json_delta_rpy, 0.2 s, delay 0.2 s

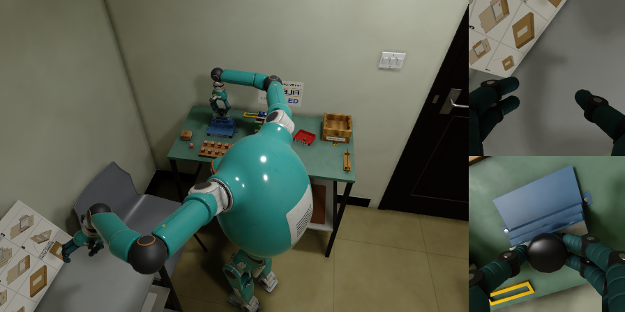R 516 -431 131, -1 -1 -100, 100 9 -1, 35, tips 0 -27 145, 12 25 146, -12 25 146. L 339 597 225, 36 43 -83, -33 -78 -54, 60, tips 0 40 145, 12 -38 147, -12 -38 146. Base. Camera -471 708 1257, 44 -55 -70, -81 -59 -4

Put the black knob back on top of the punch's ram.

{"right": {"position": {"x": 0.1, "y": -0.3, "z": -0.1}, "rotation": {"roll": -0.3, "pitch": -0.3, "yaw": -22.9}, "grip": 0.16}}
